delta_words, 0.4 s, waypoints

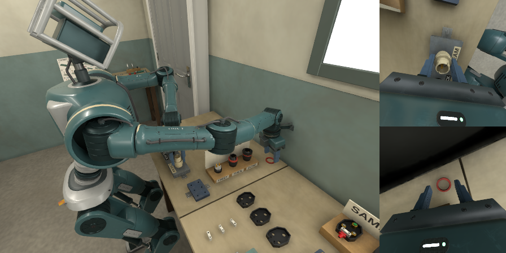R 323 564 625, 17 98 5, 26 0 -97, 56. L -94 548 606, 0 100 0, -93 0 -38, 39. Base. Camera 598, -4 53 85, 100 8 0

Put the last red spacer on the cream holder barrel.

R right 0 L down 1 open 15 B500500500
